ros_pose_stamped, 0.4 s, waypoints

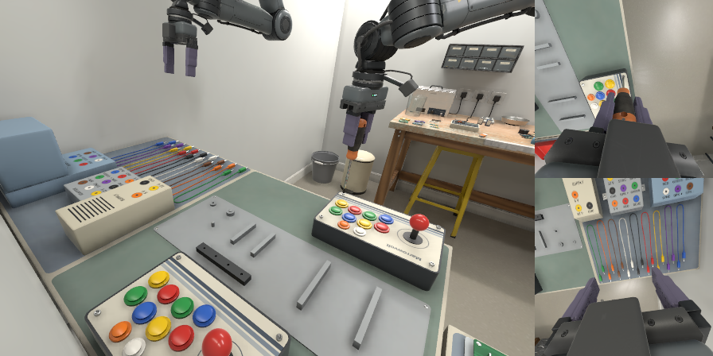R 275 -289 325, 17 0 -99, 0 -100 0, 94. L 166 235 209, -1 0 -100, -93 37 1, 33. Base. Camera 753 401 400, -71 -52 -48, -60 80 4
right_pose: {position: {x: 0.2747, y: -0.2893, z: 0.3248}, orientation: {x: -0.996, y: -0.001, z: -0.084, w: 0.001}}
right_gripper: {position: 0.0940}
left_pose: {position: {x: 0.1661, y: 0.2348, z: 0.2090}, orientation: {x: 0.560, y: -0.828, z: -0.001, w: 0.005}}
left_gripper: {position: 0.0329}
base: {forward: 0.0000, left: 0.0000, turn_left: 0.000}

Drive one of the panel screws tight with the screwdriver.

right_pose: {position: {x: 0.2749, y: -0.2900, z: 0.3249}, orientation: {x: -0.996, y: -0.001, z: -0.085, w: 0.000}}
left_pose: {position: {x: 0.1674, y: 0.2333, z: 0.2096}, orientation: {x: 0.862, y: -0.506, z: -0.001, w: 0.008}}
left_gripper: {position: 0.0234}
base: {forward: 0.0000, left: 0.0001, turn_left: 0.000}
